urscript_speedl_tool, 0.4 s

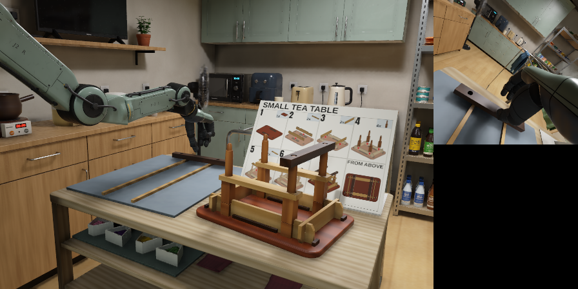R -58 299 1313, 11 98 17, 50 -20 84, 34, tips 20 30 149, 31 83 150, 9 83 150, -13 48 80. Base. Camera 381, 0 22 98, 100 -2 0

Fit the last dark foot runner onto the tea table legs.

speedl(in_tool([0.012, -0.001, 0.048, 0.06, 0.00, -0.07]), a=5)
rq_move(180)
set_thumb([0.000, 0.000, 0.000])
set_index([0.000, 0.000, 0.000])
set_middle([0.000, 0.000, 0.000])
set_ring([0.000, 0.000, 0.000])
set_base([0.000, 0.000, 0.000])
